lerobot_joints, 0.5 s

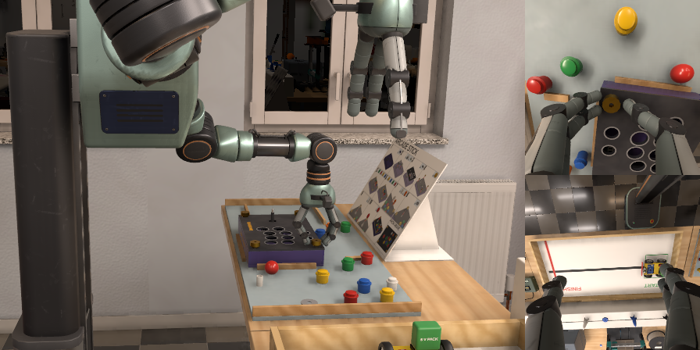R joints 28 97 125 -67 109 127, 330 -399 534, 0 0 -100, 0 100 0, 126, tips 0 -75 146, 12 74 147, -12 74 147. L joints 9 37 75 37 -87 -4, 448 494 80, 0 0 -100, -100 -9 0, 30, tips 0 24 145, 12 -23 146, -12 -23 146. Torso joints 906. Base. Camera 101 -1175 649, 12 97 -23, 99 -12 2
{"right_j1.pos": 28.4, "right_j2.pos": 97.5, "right_j3.pos": 125.4, "right_j4.pos": -67.1, "right_j5.pos": 108.8, "right_j6.pos": 127.3, "right_grip.pos": 100, "right_thumb_x.pos": 0.0, "right_thumb_y.pos": -74.9, "right_thumb_z.pos": 145.6, "right_index_x.pos": 11.5, "right_index_y.pos": 73.7, "right_index_z.pos": 146.7, "right_middle_x.pos": -11.5, "right_middle_y.pos": 73.7, "right_middle_z.pos": 146.7, "left_j1.pos": 8.9, "left_j2.pos": 36.8, "left_j3.pos": 75.1, "left_j4.pos": 36.5, "left_j5.pos": -86.8, "left_j6.pos": -3.9, "left_grip.pos": 23, "left_thumb_x.pos": 0.0, "left_thumb_y.pos": 23.8, "left_thumb_z.pos": 145.4, "left_index_x.pos": 11.5, "left_index_y.pos": -23.1, "left_index_z.pos": 146.4, "left_middle_x.pos": -11.5, "left_middle_y.pos": -22.7, "left_middle_z.pos": 146.2, "t1.pos": 906.4, "forward.pos": 0.0, "left.pos": 0.0, "turn_left.pos": 0.0}

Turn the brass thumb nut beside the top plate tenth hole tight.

{"right_j1.pos": 28.4, "right_j2.pos": 97.5, "right_j3.pos": 125.4, "right_j4.pos": -67.1, "right_j5.pos": 108.8, "right_j6.pos": 127.3, "right_grip.pos": 100, "right_thumb_x.pos": 0.0, "right_thumb_y.pos": -74.9, "right_thumb_z.pos": 145.6, "right_index_x.pos": 11.5, "right_index_y.pos": 73.6, "right_index_z.pos": 146.8, "right_middle_x.pos": -11.5, "right_middle_y.pos": 73.6, "right_middle_z.pos": 146.8, "left_j1.pos": 8.9, "left_j2.pos": 36.5, "left_j3.pos": 75.3, "left_j4.pos": 36.1, "left_j5.pos": -87.0, "left_j6.pos": 63.8, "left_grip.pos": 24, "left_thumb_x.pos": 0.0, "left_thumb_y.pos": 23.5, "left_thumb_z.pos": 145.7, "left_index_x.pos": 11.5, "left_index_y.pos": -22.9, "left_index_z.pos": 146.4, "left_middle_x.pos": -11.5, "left_middle_y.pos": -22.8, "left_middle_z.pos": 146.2, "t1.pos": 906.4, "forward.pos": -0.1, "left.pos": 0.1, "turn_left.pos": 0.0}
